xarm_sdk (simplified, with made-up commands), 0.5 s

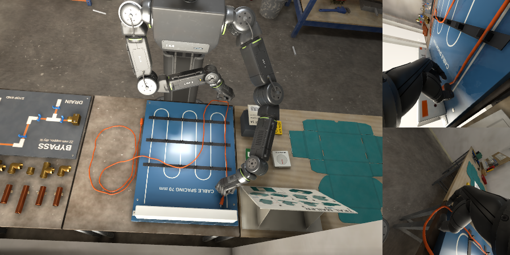R 167 224 28, 17 0 -99, -1 100 0, 13, tips 14 22 91, 14 58 91, 5 36 62, -9 34 56, -18 33 50. L 651 214 34, 50 0 -87, -1 100 0, 3, tips 14 -29 88, 15 -52 89, 5 -36 59, -8 -34 53, -18 -33 48. Base. Camera 914 -16 1137, -46 6 -89, -3 100 9
right.set_servo_cartesian([166.8, 224.5, 27.5, -180.0, 9.8, -179.7])
right.set_gripper_position(134)
right.move_thumb(14.0, 21.6, 90.6)
right.move_index(14.2, 57.5, 91.2)
right.move_middle(5.0, 36.2, 62.5)
right.move_ring(-8.5, 33.7, 55.5)
right.move_little(-18.1, 32.5, 49.9)
left.set_servo_cartesian([651.4, 214.3, 34.5, -179.8, 29.9, -179.5])
left.set_gripper_position(30)
left.move_thumb(14.4, -28.7, 88.0)
left.move_index(15.3, -52.0, 88.7)
left.move_middle(5.0, -36.3, 59.3)
left.move_ring(-8.4, -33.7, 53.2)
left.move_little(-17.5, -33.4, 47.6)
base.move(0.0, 0.0, 0.0)

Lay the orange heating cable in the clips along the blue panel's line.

right.set_servo_cartesian([218.1, 167.6, 113.0, -179.9, 11.2, -179.7])
right.set_gripper_position(132)
right.move_thumb(14.1, 22.0, 90.9)
right.move_index(14.1, 57.4, 91.1)
right.move_middle(5.0, 36.3, 62.7)
right.move_ring(-8.5, 33.7, 55.6)
right.move_little(-17.9, 32.6, 50.0)
left.set_servo_cartesian([569.4, 209.5, 116.3, -179.7, 24.0, -185.5])
left.set_gripper_position(128)
left.move_thumb(14.2, -21.6, 90.8)
left.move_index(13.9, -56.7, 91.4)
left.move_middle(5.0, -36.3, 62.0)
left.move_ring(-8.4, -33.7, 55.7)
left.move_little(-17.7, -33.2, 49.1)
base.move(0.1, 0.0, 0.0)
